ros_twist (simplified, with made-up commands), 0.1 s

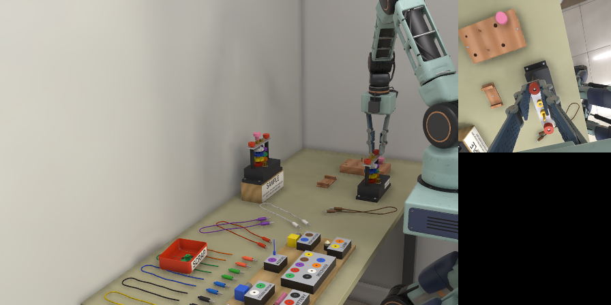R 313 -386 805, 0 0 -100, -100 6 0, 20. Base. Camera -141 1310 1358, 49 -82 -31, -86 -50 -5

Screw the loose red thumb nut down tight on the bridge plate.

twist: {linear: {x: 0.000, y: 0.000, z: 0.000}, angular: {x: 0.00, y: 0.01, z: -2.05}}
gripper: {position: 0.012}
cmd_vel: {linear: {x: 0.000, y: 0.000}, angular: {z: 0.00}}
